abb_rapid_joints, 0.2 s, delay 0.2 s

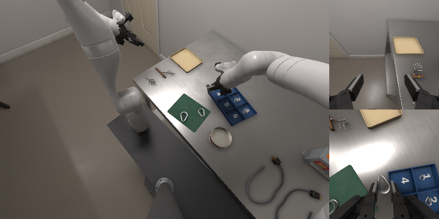R joints 46 39 -7 85 0 36 12, 448 172 97, 17 33 -93, 88 -47 0, 25. L joints -72 23 12 116 -61 64 129, 340 657 167, 72 -13 -68, -12 -99 6, 85. Camera -14 45 685, 29 32 -90, 74 -68 0
T_ROB_R: MoveAbsJ [45.5,38.6,-7.3,84.9,0.1,35.6,11.7], vmax, fine, tool0;
T_ROB_R: g_MoveTo 25.0;
T_ROB_L: MoveAbsJ [-72.2,22.8,12.0,116.4,-60.8,64.1,128.5], vmax, fine, tool0;
T_ROB_L: g_MoveTo 85.4;

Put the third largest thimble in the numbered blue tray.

T_ROB_R: MoveAbsJ [48.4,40.2,0.7,85.2,-0.5,33.1,-0.5], vmax, fine, tool0;
T_ROB_R: g_MoveTo 0.0;
